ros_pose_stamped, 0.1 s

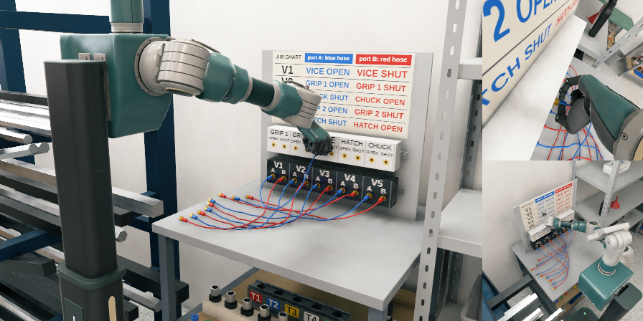R 690 -168 186, 23 13 -97, -1 -99 -13, 1, tips 18 35 106, 24 56 109, 7 45 63, -10 43 56, -22 42 51. Base. Camera -647 -843 562, 78 58 -26, 60 -80 0
pose: {position: {x: 0.6895, y: -0.1680, z: 0.1864}, orientation: {x: -0.991, y: 0.012, z: -0.114, w: 0.065}}
gripper: {position: 0.0006}
thumb: {thumb_x: 0.0181, thumb_y: 0.0349, thumb_z: 0.1063}
index: {index_x: 0.0245, index_y: 0.0564, index_z: 0.1089}
middle: {middle_x: 0.0067, middle_y: 0.0446, middle_z: 0.0627}
ring: {ring_x: -0.0101, ring_y: 0.0430, ring_z: 0.0558}
little: {little_x: -0.0219, little_y: 0.0418, little_z: 0.0511}
base: {forward: 0.0000, left: 0.0000, turn_left: 0.000}

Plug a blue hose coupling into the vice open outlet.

pose: {position: {x: 0.6929, y: -0.1642, z: 0.1884}, orientation: {x: -0.991, y: 0.009, z: -0.116, w: 0.066}}
gripper: {position: 0.0000}
thumb: {thumb_x: 0.0198, thumb_y: 0.0482, thumb_z: 0.0990}
index: {index_x: 0.0214, index_y: 0.0414, index_z: 0.0979}
middle: {middle_x: 0.0067, middle_y: 0.0444, middle_z: 0.0624}
ring: {ring_x: -0.0102, ring_y: 0.0433, ring_z: 0.0556}
little: {little_x: -0.0214, little_y: 0.0413, little_z: 0.0518}
base: {forward: 0.0002, left: -0.0001, turn_left: 0.002}
